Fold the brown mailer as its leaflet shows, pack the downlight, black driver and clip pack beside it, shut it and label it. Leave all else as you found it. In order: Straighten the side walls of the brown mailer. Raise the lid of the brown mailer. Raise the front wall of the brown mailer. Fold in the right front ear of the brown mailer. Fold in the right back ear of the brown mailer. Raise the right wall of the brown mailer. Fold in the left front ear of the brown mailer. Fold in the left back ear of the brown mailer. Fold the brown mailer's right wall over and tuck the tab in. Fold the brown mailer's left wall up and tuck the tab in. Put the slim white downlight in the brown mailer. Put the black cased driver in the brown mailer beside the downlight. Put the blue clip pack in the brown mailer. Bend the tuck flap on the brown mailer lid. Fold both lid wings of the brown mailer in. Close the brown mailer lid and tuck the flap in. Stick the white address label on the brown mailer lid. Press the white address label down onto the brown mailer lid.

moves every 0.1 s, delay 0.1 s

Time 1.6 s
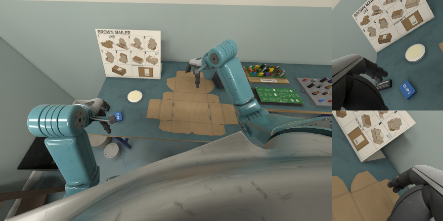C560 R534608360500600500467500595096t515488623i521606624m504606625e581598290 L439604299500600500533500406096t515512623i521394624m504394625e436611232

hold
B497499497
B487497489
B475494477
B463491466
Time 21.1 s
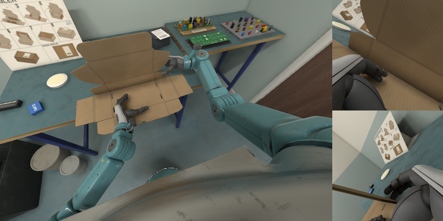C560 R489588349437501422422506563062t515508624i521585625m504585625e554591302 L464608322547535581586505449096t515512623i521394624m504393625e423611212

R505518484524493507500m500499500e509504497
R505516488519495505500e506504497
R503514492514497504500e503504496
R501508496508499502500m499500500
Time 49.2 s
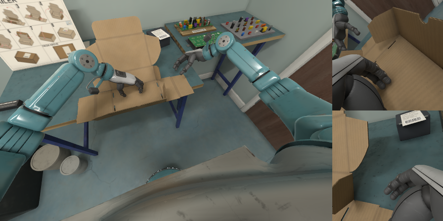C560 R515599366432557455466530589063t515508625i521585626m504586625e592575304 L457609336498600507406500467062t516491625i521414625m504415625e404571265

R530497486500501502500 Lt494501499
R538498474501503508500
R536500466502505513500 Lt493501499
R523503464502507517500e543491452 Lt493501500
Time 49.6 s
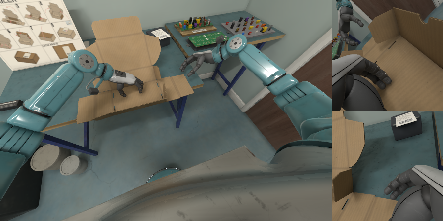C560 R526597360428555457467527590063t515508625i521585626m504586625e604573296 L457609336499600507406501467062t516492624i521415626m504415625e404571265

R511505465501508518500e532495455 Lt493501500i500500499
R506507465501509519500e521506453
R505508464502509520500
R506508463502509521500 Lt493501500
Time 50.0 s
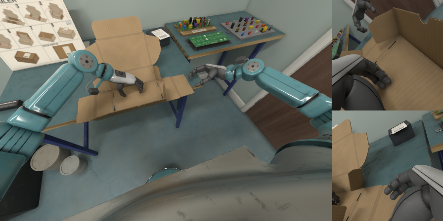C560 R532598344412535468472516595063t515508625i521585626m504586625e619572276 L457609336499600507406501466062t516492624i521415625m504415625e404571265

R507509460502510523500 Li501500500
R508512454502512526500
R507521455503512525500 Lt492501500i501500501m499500500
R503537467502509519500e447538445
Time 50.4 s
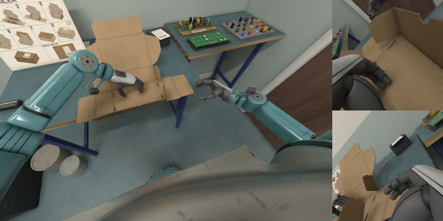C560 R535600327401505484484505599063t515508625i521585626m504586625e612589245 L457609336498600506406500466062t516492624i521415625m505415625e404571265

R496550485501504512500e455529480
R491553504e465525509
R489542519500500502500e475519525 L497514500
R488522529 Lt496500500
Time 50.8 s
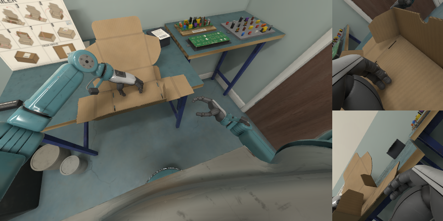C560 R535617320401486493492500600063t515508625i521585626m504586625e593603233 L457609336499600507406501466063t513493624i521415625m504415625e404571265

R491495528500499498500
R496466516500499496500 Lt497500500
R499452508504497494500
R496456508513493492500 Lt498500500
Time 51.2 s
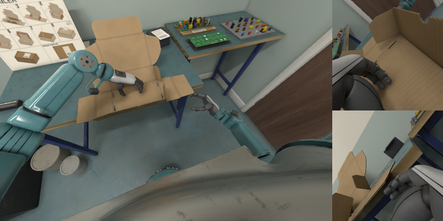C560 R532616329401487492492500600063t515508625i521585626m504586625e592604242 L457609336499600507406501466063t513493624i521415626m504415625e404571265

R491466513522490489500 Lt498500500
R486472517529489486500e506496541 Lt499499500
R482475520534488484500e501496547 Li500499500
R478477522538488485500e493496549 Lt499499500
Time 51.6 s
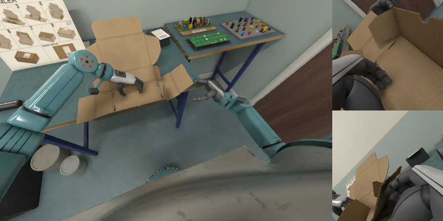C560 R529601333403508479477474594063t515508625i521585626m504586625e598601253 L457609337499600507406501467063t513493624i522415626m504415625e404571265

R475479523539489486500 Lt500499500i499500500
R474482523538490488500i501502499 Li499500500
R473485523537491490500 Lt500499500
R471487522537492492500 Lt501499501
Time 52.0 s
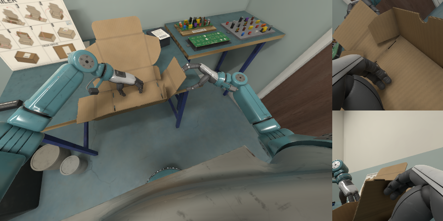C560 R519593342412541477455436562062t515508625i521584625m504586625e594599273 L457609337499600507406501467063t513493624i521414625m504415625e404571265

R470488521537493493500
R470490521537493494500 Lt502498501
R469492520536493495500i500502501
R469494519534493496500
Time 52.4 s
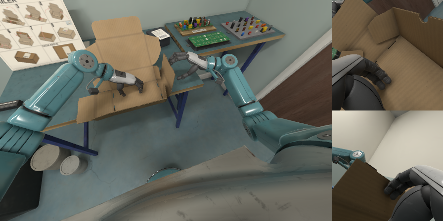C560 R507588352419558495442420515063t515508625i522585625m504586625e582596289 L457609336498600507406501467063t513492625i521414625m504415625e404571265

R472497513526494497500 Lt502498500
R474499504513497499500 Lt503498500
R478501498504500500500
R483501497 Lt503498500
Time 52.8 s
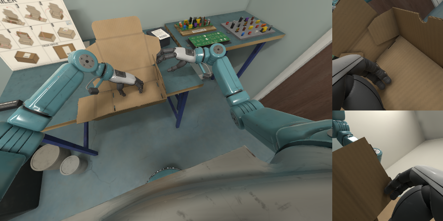C560 R496586357421560510439423481063t515508625i522586626m504586625e573594297 L457609336498600507405501467063t514492624i521414625m504415625e404571265

R490502498i499501500
R495502499 Lt504498500
R499501501
R502501502i500501500
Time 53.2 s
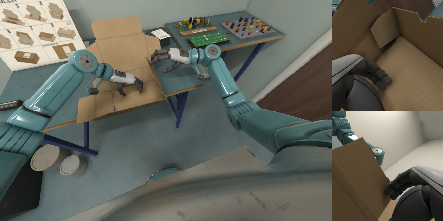C560 R491586355421560511439423481063t515508625i521586626m504586625e570595297 L457609337499600507405501468063t514492624i521414625m504415625e404571265

R511501505 Lt504497501i499501501
R525502509
R538506513e519492502 Lt505497501
R545514515e521492502
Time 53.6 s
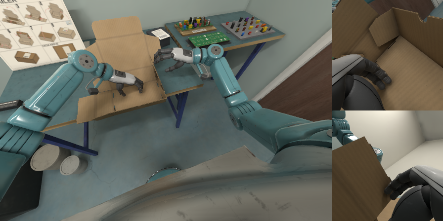C560 R496586357421560511439423481063t515508625i521586626m504586625e573594297 L457609337499600507405501468063t514492624i521414626m504415625e404571265

R539515512i501499499 Li499502500
R520510507
R505503503i500499500 Lt505497501i498501499
hold
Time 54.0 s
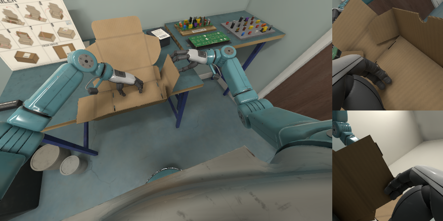C560 R511590361420560511439423481063t515508625i521585625m504586625e579591297 L457608336499600507405501468063t514492624i521414626m504415625e404571265

Lt505497501
R503501501 L498512499i500501500
R510500502 L498506499t505497500
R516494501500500497500 L498494499
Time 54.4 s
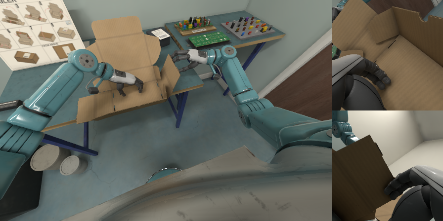C560 R512590361421560511439423481063t515508625i521585625m504586625e579591297 L457608337498600507405500467062t515492625i520414625m504415625e404571265

R519484497501499492500 L497474499t505498500
R512470492502498484500 L496453497500498499500t500501500i501500500e490478503
R497456486503497475500 L493445492498495498500t497502500e486475502
R480452481503497470500 L488452484494489496500t496502500e482481494
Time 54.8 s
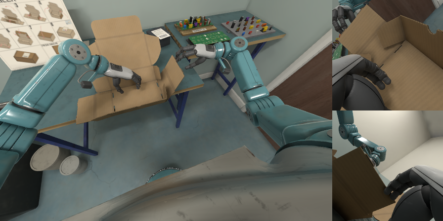C560 R519584359428569511431431479063t515508625i521585625m504586625e586586298 L456598335498600506406501466059t519490625i520415625m504415625e402566265

R466460478503497469500 L482467473489480493500
R457474477503498472500 L478480464486474491500
R449493477503498478500 L477489461485472490500
R444507477502499483500 L477492462484472490500
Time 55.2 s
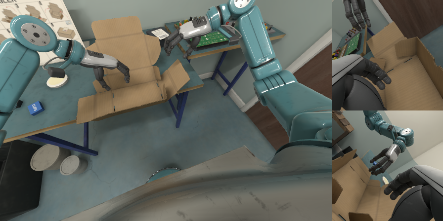C560 R507568351464592513409468473063t515508625i521585625m504586625e584570311 L449583325507600494418502443061t516491625i521415625m504415625e392562259

R442513478502499486500 L477493462484473490500
R444518479502499487500 L477493461484473490500
R448526481501499489500 L477493460485472490500
R458536484501499492500 L478497461485474488500
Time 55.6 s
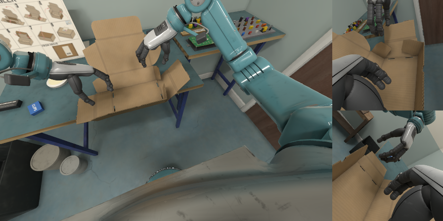C560 R485573342486598515405491471063t515508625i521585625m504586625e566566317 L440579308527594479447496415061t515491625i521415625m504415625e380563242

R471548490501499496500 L481505461487476483500
R481557495 L485514463491480477500e483491427
R486559496500500500500 L490523465495485473500
R489551497 L494528469499488471500
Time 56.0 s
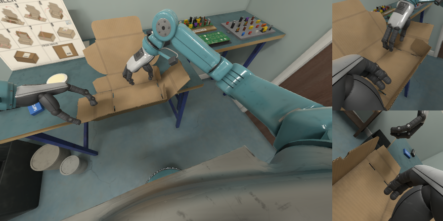C560 R471592337494598516405499470063t515508625i521585625m504586625e556573315 L434580291556580478477489403061t515491625i521415625m504415625e371560215

R494534499 L496530473501490470500
R498520499 L497532476502491471500
R500513500 L497536478502490471500e507505476
R500510500 L499539481502491473500
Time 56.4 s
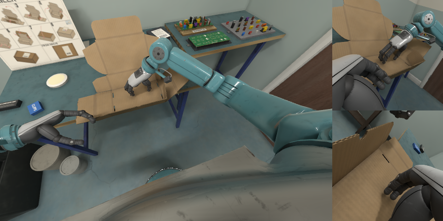C560 R468607336494599516405499470063t515508625i521585625m504586625e555579311 L433589280584553487487495401061t515491625i521415625m504415625e371554193

R500510501m500499500 L501537495502494483500
R500512501t500505500i500497500m500498500 L503531507501497492500e517545500
Rt501511500i500494500m500496500 L503518509e511528502
Rt501514500i500494500 Le504510501
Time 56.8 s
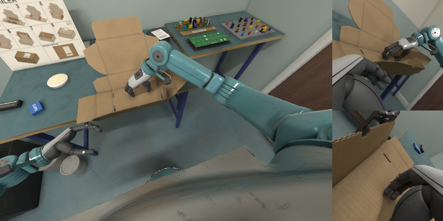C560 R467609337493598517405499470063t515506625i521583625m504585625e555580311 L433605277597524499498501400061t515491625i521415625m504415625e377568189

R502512502t501513500
Rt501510500i500496500 L500500501
Rt501506500i500498500m500501500
Rt501504500i500499500m500502500
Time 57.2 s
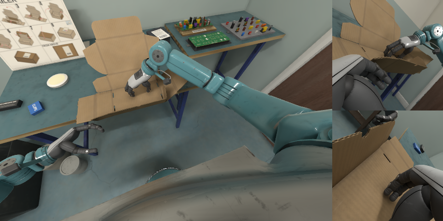C560 R467608336493598517405499470058t514510625i521583625m504582625e555580311 L434606278597524499498501400061t515491625i521415625m504415625e378571189

Rt501501500 L500500502
Rt501500500i500501500m500502500 L500501503
Rt501499500 L499501502
hold
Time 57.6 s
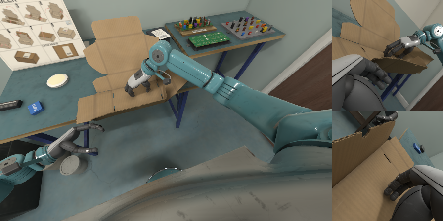C560 R467608336493598517405499470057t514511624i521583625m504584625e555580311 L434606278597524499498501400061t515491625i521415625m504415625e378571189

Rt501498500m500501500
hold
Ri501502500 L499500506
L497500512e504511506
L490497519499500501500e503511511
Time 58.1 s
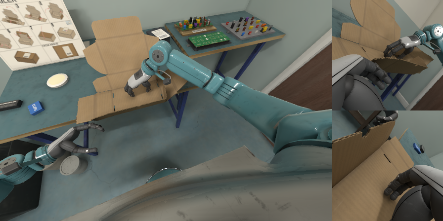C560 R467608336493598517405499470058t514511624i520583625m504585625e555580311 L433606279597524499498501400061t515491625i521415625m504415625e378571190

R502512501i500502501 L482492524498500503500
L483486529498500505500
L490484533499500505500m501499500
L501484535498501504500m501499500
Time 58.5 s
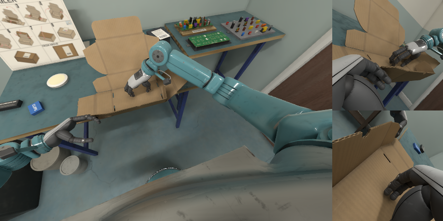C560 R467609336493598517405498470058t514511624i521583625m504585625e555580311 L428603288596528498498499400061t515491625i521415625m503415625e377574196

L510485535496504504500
L519488531494506503500
L525491525493507502500
L530493516494507501500i500498501
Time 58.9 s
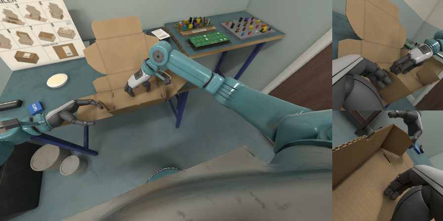C560 R467609336493598517405498470058t514511624i520583625m504585625e555580311 L431597301594533491493493401061t515491625i521416625m504414625e377575211

L532495509495505501500
L531497502496504501500i500498500
L527499496496503500500
L521501493497502500500
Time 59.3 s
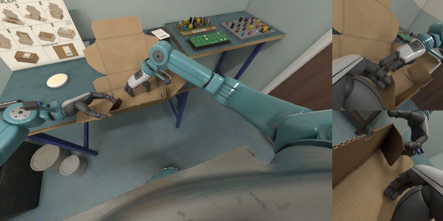C560 R467609336493598517405498470058t514511624i520583625m504585625e555580311 L444594305592533480485485402062t515491625i521414626m504414625e379576221

L515504492497502500500i500501500e499498500
L508504495i500501500e499498500
Le499499500
L500501500m499501500
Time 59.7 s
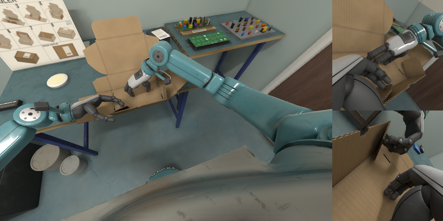C560 R467609336493598517405498470058t514511624i520583625m504585625e555580311 L451595302592532477482481403062t515491625i521414625m504414625e379576221

hold
L497500503
L493499506501499500500
L486498509503498500500
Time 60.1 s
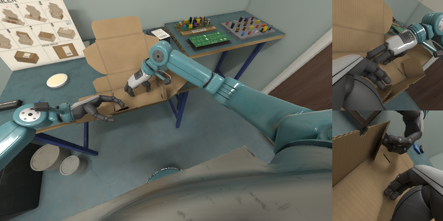C560 R467608336493598517405498470058t514511624i520583625m504585625e555580311 L451595302592532477482481403062t515491625i521415625m504414625e378576221

L477500510504497500500
L469502507504496499500
L465505500504496499500
L466507492505495499500m501500500
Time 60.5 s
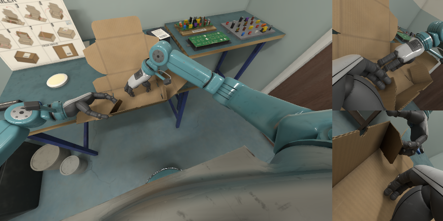C560 R467608336493598517405498470058t514511624i520583625m504585625e555580311 L442594305593533482486487402062t515491625i521415625m504415625e378576219

L469509484506493499500
L466504487500490505500
L458495498490487514500
L458492516484486519500
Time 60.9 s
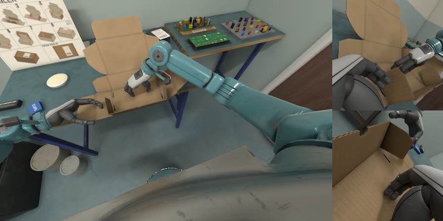C560 R467608336493598517405498470058t514511624i520583625m504585625e555580311 L428597300593535494497492400062t515491625i521415625m504415625e376573208

L467495534483486519500
L478500549484487517500
L485503558485488516500e507497559
L491503546489491512500
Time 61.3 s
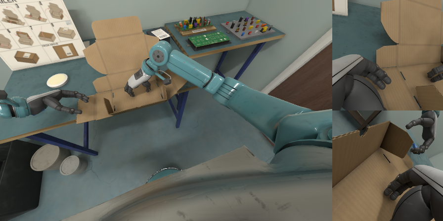C560 R467608336493598517405498470058t514511624i520583625m504585625e555580311 L413595312582558500521471406062t515491625i521415625m504415625e372563217

L497502523
hold
hold
hold
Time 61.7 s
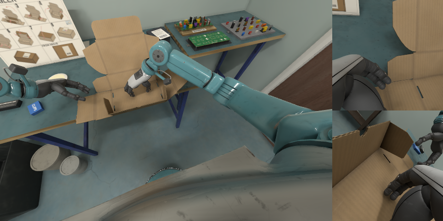C560 R467608336493598517405498470058t514511624i520583625m504585625e555580311 L411596324575566500531465412062t515491625i521415625m504415625e374562230

hold
hold
L500502501
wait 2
L499502506499499501500
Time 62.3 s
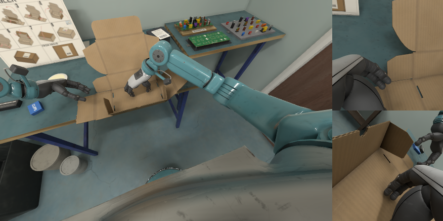C560 R467608336493598517405498470058t514511624i520583625m504585625e555580311 L411596324575566501531465411062t515491625i521415625m504415625e374562230

L495503526494495506500
L492506546490492511500
L495512545492494509500
L500517532
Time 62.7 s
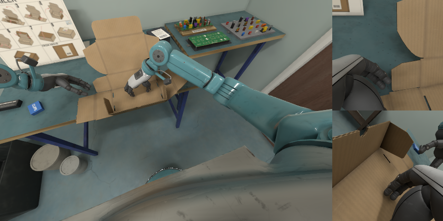C560 R467608336493598517405498470058t513511624i520583625m504585625e555580311 L409598334570572500539462416062t515491625i521415625m504415625e378561241

L512514519
L522506510501500500500
L519500496504500497500
L508496484507500492500
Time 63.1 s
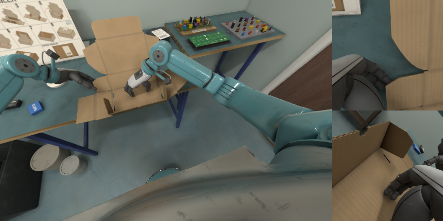C560 R467608336493598516405498470058t514511624i520583625m504585625e555580311 L414602343567574499542461418062t515491625i521415625m504415625e384563250

L504490477508499485500
L508484477507500480500e486506466
L516481482502502479500
L524481490497503482500
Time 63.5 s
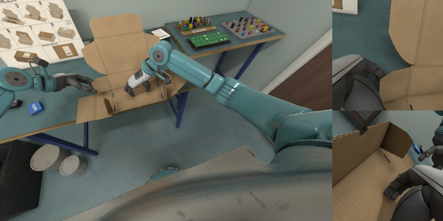C560 R467608336493598516405498470058t514511624i520583625m504585625e555580311 L417599336578563506537463415062t515491625i521414625m504415625e379566238

L532486499492500489500
L535492506490496496500i501502500
L537499512494491502500
L538505516500486505500i502504501
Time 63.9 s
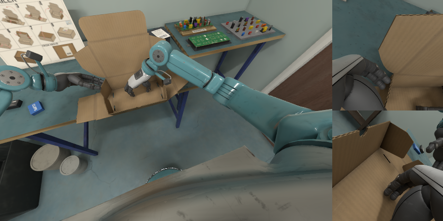C560 R467608336493598517405498470059t514510624i520582625m504585625e555580311 L429591332589546504530450419063t515491625i520412625m504415625e380566239

L532509517508480507500e505503507
L525511517513477507500i501501500
L521510516515478506500
L516509516514480505500i500499500
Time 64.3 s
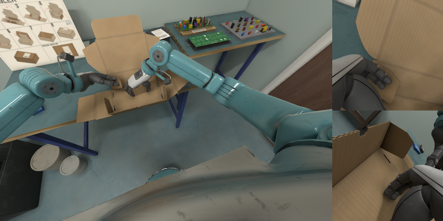C560 R467608336493598517405498470058t514510624i520582625m504585625e555580311 L443594340580552531554460426061t515492625i522417626m504415625e382568243

L508506512510485504500i500498500
L503503507i499498500
L500502503501498501500
Lm499499500
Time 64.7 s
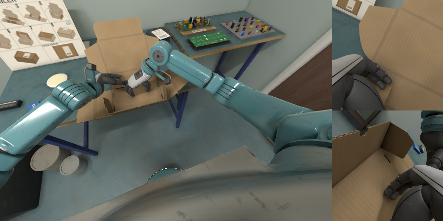C560 R467608336493598517405498470058t514510624i520582625m504585625e555580311 L447596345568550553570474434061t515492625i522415626m504415625e389577245

L497500499498503499500
L493497494494510497500m499498500
L486495490489516495500
L480493487486520493500e481473493
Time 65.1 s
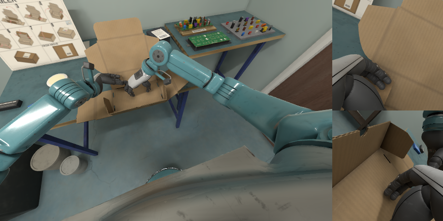C560 R467608336493598517405498470058t514510624i520582625m504585625e555580311 L446595343572551547566471431062t515492625i521415626m504415625e387574244

L477492486485523493500e489484495
L473492486488523493500m501501500e496497496
L468494485494521493500e497502494
L465499487501515495500e495502489
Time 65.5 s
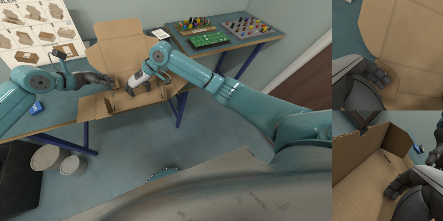C560 R467609337493598517405498470058t514510624i520582625m504585625e555580311 L439592337585550517544453423062t515492625i521415626m503414625e382568242

L464505492507508500500
L473508496508503503500
L487506499
hold
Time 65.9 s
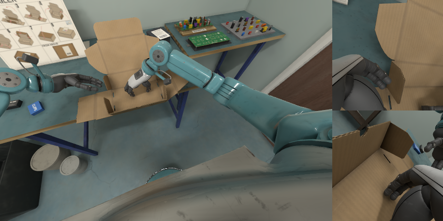C560 R467608336493598517405498470058t514510624i520582625m504585625e555580311 L424592331588547504527456415062t515492625i521415626m504414625e379569236

hold
hold
hold
L497495501504499497500t500507500i500493500m500494500
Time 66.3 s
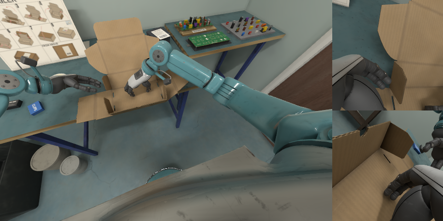C560 R467608336493598517405498470058t514510624i520582625m504585625e555580311 L423593331588548504528457414062t515492625i521415626m504414625e379569236

L495489501510499494500t500512500i500488500m500488500
L494484500515498491500t500516499i500487500m500483500
L495481501518497489500t500515498i500486499m500484500
L501485502519497488500m500490500
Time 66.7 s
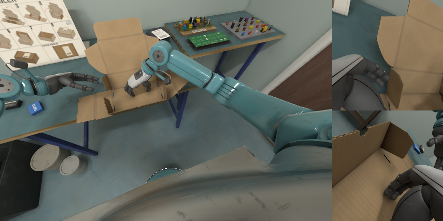C560 R467608336493598517405498470058t514510624i520582625m504585625e555580311 L422588331591540511526466410084t515502625i521404626m504403625e379571232

L510490504519497488500
L521498506519497488500
L527503508518497488500
L527506508516497490500
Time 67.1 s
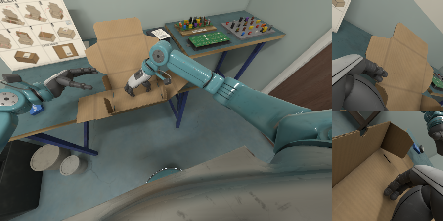C560 R467608336493598517405498470058t514510624i520582625m504585625e555580311 L426582333595519524526488404096t515512623i521395624m504394626e383581227

L521506507512497492500
L512510505505498495500
L504513503498499497500
L500513501494500498500
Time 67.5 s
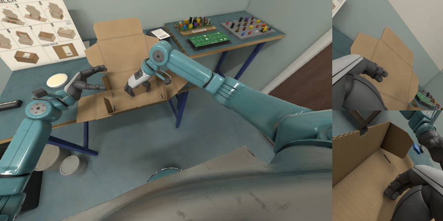C560 R467608336493598517405498470058t514510624i520582625m504585625e555580311 L434584335596503529529501404096t515512623i521395624m504394626e394593227

L500511500493500498500
L501507497
L502504492
L503502489
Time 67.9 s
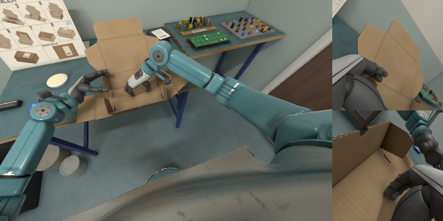C560 R467608336493598517405498470058t514510624i520582625m504585625e555580311 L435588335595503530530493405096t515512623i521395624m504394625e393592226

L504501488
L504501488m498501500e494497488
L504502488e494497488
L503503489498500499500
